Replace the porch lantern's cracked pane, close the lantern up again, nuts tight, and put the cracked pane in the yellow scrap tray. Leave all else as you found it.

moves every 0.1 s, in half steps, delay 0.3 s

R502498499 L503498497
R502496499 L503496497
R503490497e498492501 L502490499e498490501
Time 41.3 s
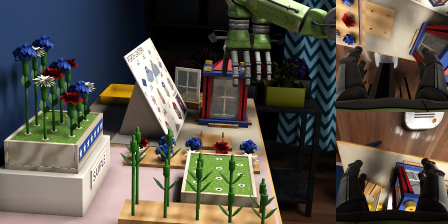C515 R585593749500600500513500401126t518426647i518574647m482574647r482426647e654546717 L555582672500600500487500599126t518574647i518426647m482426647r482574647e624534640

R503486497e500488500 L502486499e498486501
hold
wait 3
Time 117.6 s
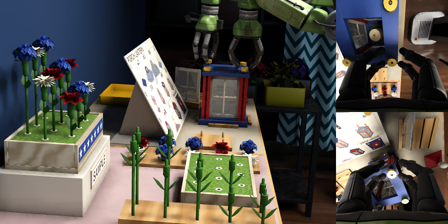C515 R536577743494600504552500585029t519477646i518522646m482523647r482477646e616520753 L568577712502600507597500478029t518523646i518478646m482477646r482523647e635539680

R517500504500610500500 L512498488498608501500e502464499
R517498501500608500500 L508498486498608501500
R518498498500610500500 L505498485500610500500
R518502496500610500500 L504502483499610498500
R516498492500610500500 L499498484500610500500
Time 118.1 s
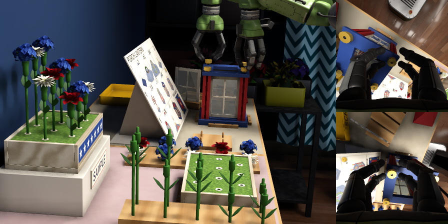C515 R540577745501600507600500490029t519477646i518522646m482523647r482477646e615523753 L571577708506600502522500403029t518523646i518478646m482477646r482523647e638529679

R514498489500608500500 L496498486500608500500e497492502
R512498488500608500500e494508499 L493498488498608501500e495506503
R510498487499610498500e496496500 L491498489498610501500e495506503
R506496487500610500500e496490500 L489498493500610500500e497502502
R503498486500608500500e497492499 L488500496500608500500e497506502
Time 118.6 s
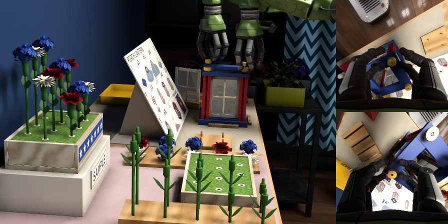C515 R543578742506600503543500410029t519477646i518522646m482523647r482477646e615527752 L570577704505600495429500430029t518523646i518478646m482477646r482523647e638526679

R501500486500606500500e497494499 L487500498500606500500e498504501
R499506487500592500500 L490506499500592500500
R499512491500572500500t500502500i500498500m500497500r500502500 L494512501500572500500t500498500i500502500m500502500r500496499
R500508496498540501500t500505500i500496500m500495500r500504500 L498510501501540502500t500496500i500504500m500504500r500494499
R502502499498514501500i500496500r500504500 L500502500501514502500m500504500
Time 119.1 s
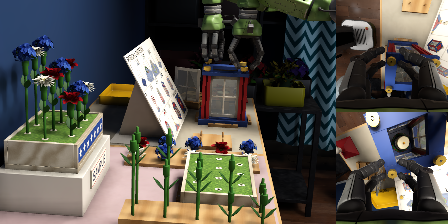C515 R543578738507600497450500413029t519477646i518522646m482523647r482477646e615526752 L566578703499600493402501519029t518523646i518478646m482477646r482523647e638527679

Rt500505500i500496500m500495500r500504500 Lt500496500i500504500m500504500r500495500
Rt500504500i500496500m500500499r500504500 Lt500496500i500504500m500499500r500501500
Rt500501500i500498500m500497499r500502500 Lt500496500i500504500m500499500r500501500
R504498502500492500500t500503499i500494498m500492498r500507498 L504498500498492501500t500499499i500503499m500505498r500495498
R506498506500456500500t500506497i500490496m500486496r500511496 L509498499500454500500t500496498i500508497m500512497r500488497
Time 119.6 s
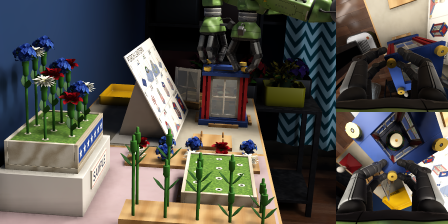C515 R543579737506600495435500424019t519483646i518518646m482520647r482481647e615528753 L565579703498600494407500537020t518518646i518482646m482480647r482519647e638527679

R507498512500416500500t500507497i500490496m500485495r500512495 L516498499500414500500t500493497i500511495m500516495r500484495
R507498515500396500500 L517498501500396500500
R505498516501392502500m500487495 L518498503500394500500i500506498
R502498515501392502500i500499500 L518498506500394500500t500499500i500502500
R499498514500392500500 L515500509500394500500
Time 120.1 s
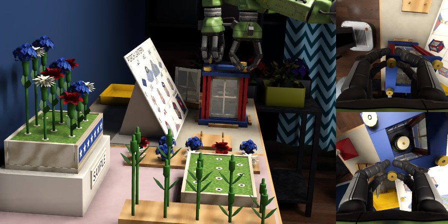C515 R543579740507600498482500402000t519490644i518507642m482518646r482483646e615525753 L567579703501600493401500485001t518510643i518493642m482482646r482517646e638529679

R497496514500392500500 L512500512500392500500
R494496513500392500500e497492499 L510498513500392500500e494506501
R492498510500394500500 L508498514502394499500e496498500
R490498506500394500500 L507500515502394499500e496504500
R489498505501392502500 L502498515500392500500e494508501
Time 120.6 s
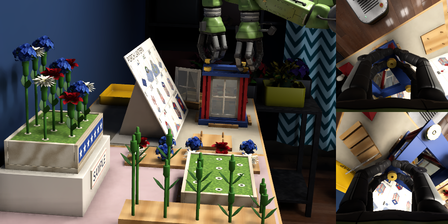C515 R543579743506600504566500425000t519491643i518506643m482518646r482482646e616522753 L570579705506600496451500413000t518510644i518495642m482482646r482517647e637534679

R489498502501392502500 L501498516500392500500e494510501
R489498497500392500500 L497498514501392502500e494514501
R490498495500394500500 L494498513501394502500e492518502
R490496492500394500500 L490498511500394500500e492516502
R492498491500392500500 L489498509500392500500
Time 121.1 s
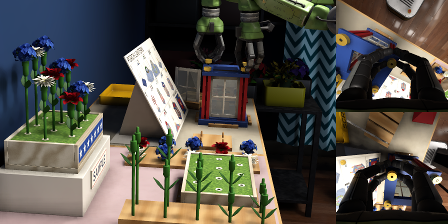C515 R538579745499600507597499526000t519491643i518506643m482517646r482482646e616518753 L570579710506600504555500417000t518510644i518495642m482482646r482518647e637536680

R494498487498392501500 L487498506501392502500
R497498488498400501500 L488496503501400502500
R500492493500438500500 L494492501500438500500
R502488496500478500500 L500490500500478500500
R504490500500496500500
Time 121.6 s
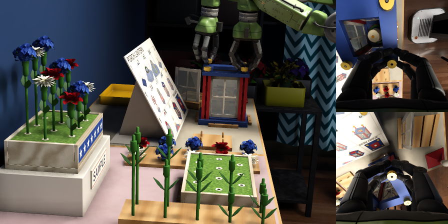C515 R535579742493600503540500592000t519491643i518506643m482517646r482482646e616516753 L567579712501600507600500491000t518510644i518495642m482482646r482518647e635541680

L503496501501500502500
hold
L503498501500500500500
hold
hold
